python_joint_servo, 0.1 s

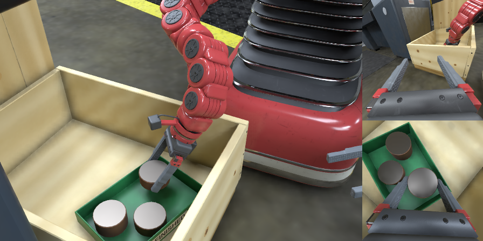R joints -36 -4 31 27 -149 32 106, 483 -243 142, 29 -43 -86, -82 -57 1, 75. L joints 34 0 13 22 108 -31 83, 477 153 310, 51 -85 -13, -86 -50 -9, 80. Torso joints 144. Camera 987 55 791, -71 -31 -64, -40 92 -1
right.servo_j([-0.620, -0.070, 0.547, 0.469, -2.605, 0.556, 1.847])
right.gripper.move(0.075)
left.servo_j([0.601, 0.003, 0.222, 0.386, 1.890, -0.546, 1.451])
left.gripper.move(0.080)
torso.move(0.144)

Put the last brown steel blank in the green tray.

right.servo_j([-0.719, -0.077, 0.516, 0.437, -2.662, 0.531, 1.867])
right.gripper.move(0.063)
left.servo_j([0.602, 0.003, 0.222, 0.385, 1.890, -0.547, 1.449])
